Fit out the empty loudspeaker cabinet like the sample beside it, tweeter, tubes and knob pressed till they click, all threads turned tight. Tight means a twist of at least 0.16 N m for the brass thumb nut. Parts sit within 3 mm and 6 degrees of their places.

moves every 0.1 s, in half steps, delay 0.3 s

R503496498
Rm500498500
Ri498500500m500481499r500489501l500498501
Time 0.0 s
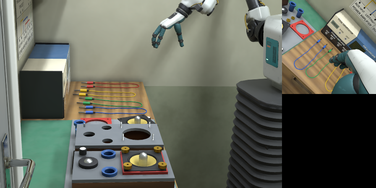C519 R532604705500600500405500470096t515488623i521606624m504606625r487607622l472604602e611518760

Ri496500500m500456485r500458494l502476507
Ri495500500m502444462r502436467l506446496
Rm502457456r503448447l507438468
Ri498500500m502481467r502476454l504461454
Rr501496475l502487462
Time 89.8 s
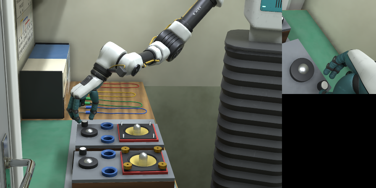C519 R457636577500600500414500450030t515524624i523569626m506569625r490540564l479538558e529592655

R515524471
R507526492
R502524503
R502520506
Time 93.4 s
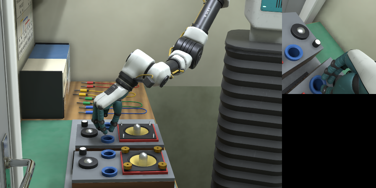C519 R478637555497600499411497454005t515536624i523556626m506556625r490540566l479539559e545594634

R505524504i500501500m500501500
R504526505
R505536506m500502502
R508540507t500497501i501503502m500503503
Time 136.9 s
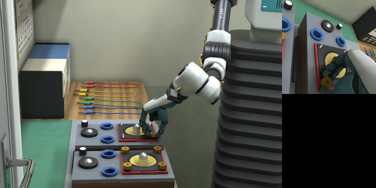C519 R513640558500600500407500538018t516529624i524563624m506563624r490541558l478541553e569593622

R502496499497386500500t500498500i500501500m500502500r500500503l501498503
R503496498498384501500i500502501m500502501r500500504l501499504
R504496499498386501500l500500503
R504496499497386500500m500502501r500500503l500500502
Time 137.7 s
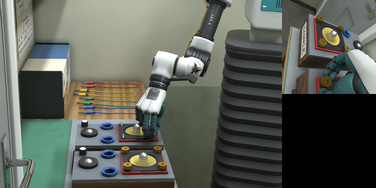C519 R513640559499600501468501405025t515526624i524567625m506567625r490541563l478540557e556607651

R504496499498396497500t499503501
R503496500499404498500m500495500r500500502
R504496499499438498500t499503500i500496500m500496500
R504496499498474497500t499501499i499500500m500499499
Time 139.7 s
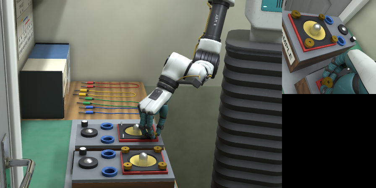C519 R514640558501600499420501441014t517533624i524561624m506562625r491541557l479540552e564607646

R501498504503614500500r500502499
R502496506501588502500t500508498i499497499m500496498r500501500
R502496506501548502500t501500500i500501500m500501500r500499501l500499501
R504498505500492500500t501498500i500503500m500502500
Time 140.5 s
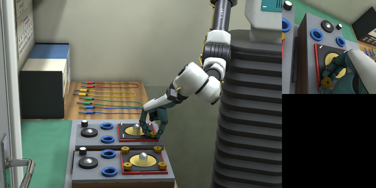C519 R513640558500600500404500530019t519529624i524563624m506563625r490541557l478541552e570596625

R500498497498386501500m500503500r500500501
R502496499498386501500
R503496498497386500500m500503501
R504496499499386498500
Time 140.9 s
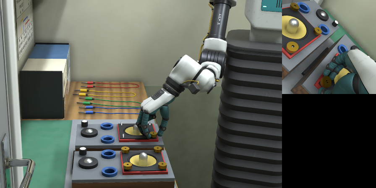C519 R513640559500600501414501450024t518527624i524566624m506566624r490541557l478541552e567606643

R504496499499388498500
R504496499499390498500
R502494499497394500500
R497494500499396498500t493504500i500498501m500495500r500499509l501498508
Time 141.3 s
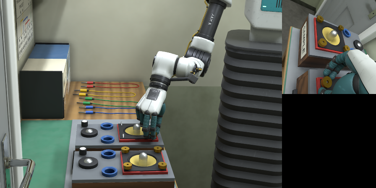C519 R514640559500600501468501405025t519527624i524566624m506568625r490541558l478541552e556607651

R494494499499396498500
R494494499497402500500t489503501m500495500
R493494498497440500500t487501501i500496500m500496500
R499496498499486498500t495501499i500498499m500498499r500500499
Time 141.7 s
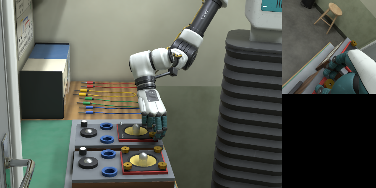C519 R515640559500600501552501414018t528532623i524565625m506565625r490540564l478539558e539596646

R499498498500542500500t496507497i499496499m500496498r500500497l500501498
R500498500498584501500t496513495i499495498m500494497l501500497
R503498500498602501500t497514495i499495498m500493497r500500497l501501497
R503496498497608500500t499513496i499494498r500500497l501501497
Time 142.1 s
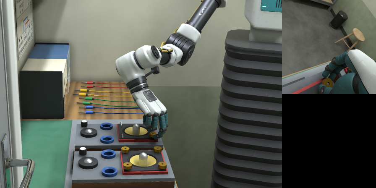C519 R513640558500600501563501422015t520532624i524562625m506563625r490540565l478539559e538594643

R500496497497610500500i499495499m499491497r500500497
R500496497498608501500t501513496r500500497l500500498
R500496500500610503500t501512496r500500497l500500498
R498496501501610502500i499496499l500500498
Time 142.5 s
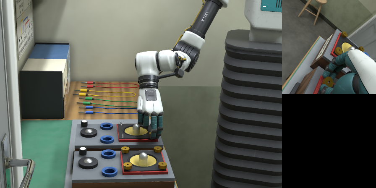C519 R514640558501600500492500400013t518534623i523561624m507564625r490540561l479540555e548604653

R497496502501612502500t502513496m499489495r500501497l500501498
R495498506502612503500t499512496m499490496l500501498
R494498512504614502500l500501498
R493500518506614501500t498506498i500498499m497488495r500501499
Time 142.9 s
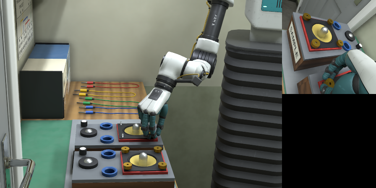C519 R515640557502600499423500436010t518537623i522557623m508566626r490540558l479540553e565607645

R496502521506614501500t499504499m497488496l500501499
R500508526506612498500
R506510528506584498500t499499500i501500500m497494498r500500501l500500501
R508506524506542498500t499490503i501505501m498501500r500499502l501498503
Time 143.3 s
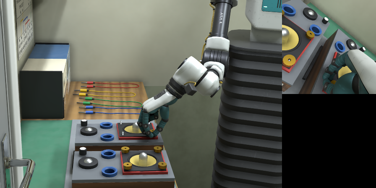C519 R513638555500600497401500511000t517546620i522556623m509562625r490541557l478541551e570599628

R514504515505490496500t495482504i501510502m499506500r500499505l501498506
R513504510503446498500t492480504i500510502m499507501l500499504
R509502508503420500500t489482503m500507501l500499502
R502500503502412499500t491489501m500503501r500500502l500500502
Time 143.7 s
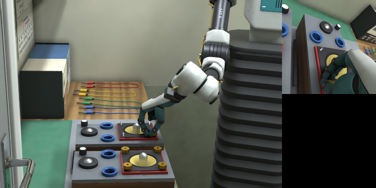C519 R512639558500600499409500543007t524539622i524561624m507562624r490541559l479540554e569594622

R499498498502412499500t498497500r500500502
R499498498500414500500t501507500i500497500m500497500r500500504l501500503
R500498500498412501500t502509500i500495500m500494500
R503498500500414500500i500495500
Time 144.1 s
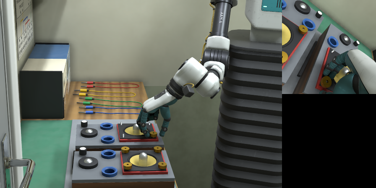C519 R514640559500600500400500491032t513522625i523568626m506569625r490540562l478540557e570602632

R504498502500440500500i500498500m500498500
R504498502499478498500t501505498i500499499m500500499
R501498502499530498500t501511496i500496498m500498498r500500497l500500498
R501498502500580500500t501515495i499494498m500495498
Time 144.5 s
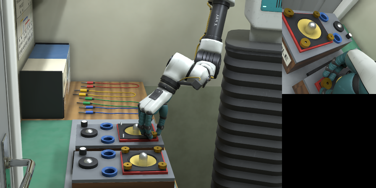C519 R513640558500600500426500433019t515528625i523563626m506563625r490540566l479539559e564607646

R502496499501606502500l500500497
R502496499501612502500t502514496i499495499r500500497
R500496503501612502500m499494498l501501498
R499496506501612502500t507515496i498495499m499491497r499500497l501501498
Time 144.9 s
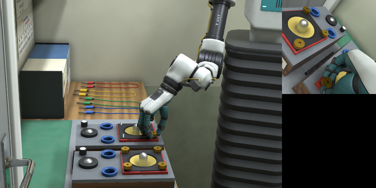C519 R514640559501600500407501462015t515532623i524561624m506562624r491540563l479539558e567606642

R501496504501580502500t506514496i499496499r499500497l500501498
R502496503500538500500t505510497i499498499m500495498l500500498
Ri499497499r500501497l500500498
Rt503512497i499496499m500495498l500501498
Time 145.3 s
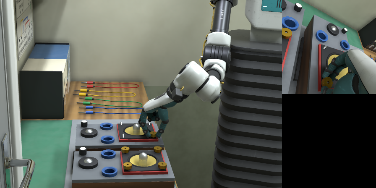C519 R513640558500600500408500540014t514532624i524560625m506562624r490540560l479540555e569596624

R502496503l500500498
Rt501506499i500498499m500498499r500500501l501500500
Rt500499500i500501500m500501500r500499501l500499501
Rt500497500i500503500m500503500
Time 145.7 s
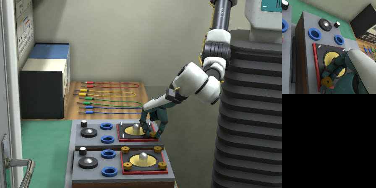C519 R513640558500600500412500547015t516532624i524561625m506562624r490541558l479541552e569592621

Rt500496500i500504500m500504500l500500501
hold
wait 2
Rt500499500i500502500
R501482502500498500500
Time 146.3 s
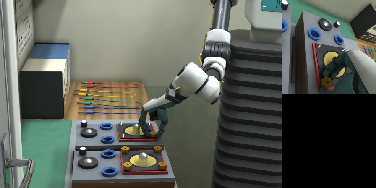C519 R513640559500600500412500547023t515528624i524564625m506566625r490540558l478540553e568593621

R499462506500496500500
R487450520500486500500t500499500i500502500m500501500r500500503l501499502
R474448538500474500500t500498500m500502500r500500504l501498503
R459458552500468500500i500502501m500502501r500499504l501498503
R449468562500466500500r500500502l500499503
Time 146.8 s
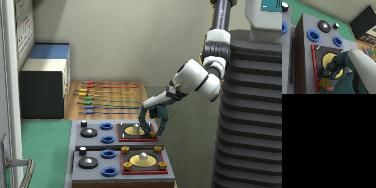C519 R513637559500600500411500546024t515527624i524566625m506567625r490540558l478540553e568593621

R442480565501464502500r500500502
R439490565501462502500r500500502
R439498565500464500500r500500502l500500501
R439502565500464500500r500500502l500500501
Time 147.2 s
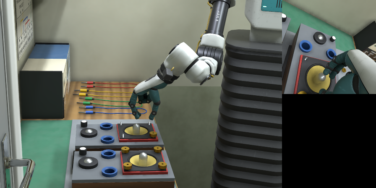C519 R505628569501600500403501526028t515525624i524569625m506569625r490539562l479538557e563600633

R439510565500464500500
R442518562498464501500l500501501
R447526562498464501500r500501501
R452534562500464500500
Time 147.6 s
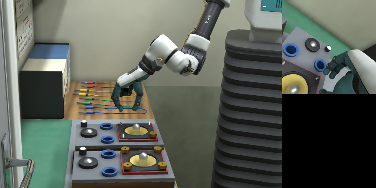C519 R489628584500600501400500495028t515525624i524569626m506569626r490540565l478538559e544604658

R459542562500464500500
R468550560500464500500
R478558560500464500500
R487564558499464498500
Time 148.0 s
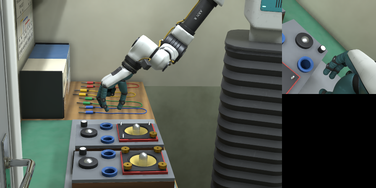C519 R477635597500600500405500468028t515525624i524569626m506569626r490540566l478539559e529596683

R496564556498464501500
R504560550498468501500
R507552535500476500500
R505542519500486500500
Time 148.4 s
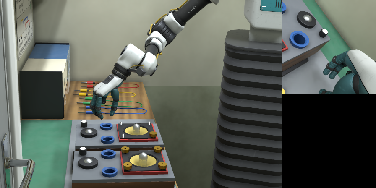C519 R473647608500600501415501447028t515525624i524569626m506569626r490540566l478539559e524588696

R502526506500494500500
hold
hold
hold
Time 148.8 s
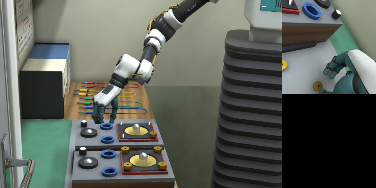C519 R473659617500600500427500432028t515525624i524569626m506569626r490540566l478539559e526587702

R503514498
R502532496
R503534498
R502522499
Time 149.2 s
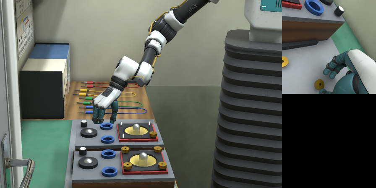C519 R473660617500600500427500432028t515525624i524569626m506569626r490540566l478539559e526587702

R502510499
R502500499
hold
Rt500505501i500494500m500494500
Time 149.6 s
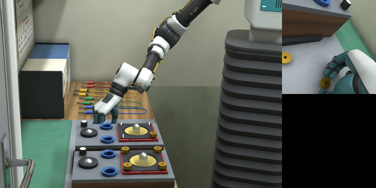C519 R473667616500600500427501432028t515525624i524569626m506569626r490540566l478539559e530592699

Rt500510501m500489500
Rt500510500i500494500m500494500
Rt500506500i500494500m500494500
R502498499t500505498i499497499m500497498
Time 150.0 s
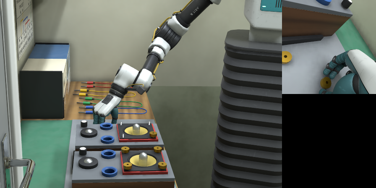C519 R473667616500600500427500432027t515526624i524568626m506568626r490540566l478539559e530593699

Rt500511496i499495498m500493497r500500498l501500498
Rt501515495m500493496r500500497
Rt501514496l501500497
Ri499495499m500492497r500500497
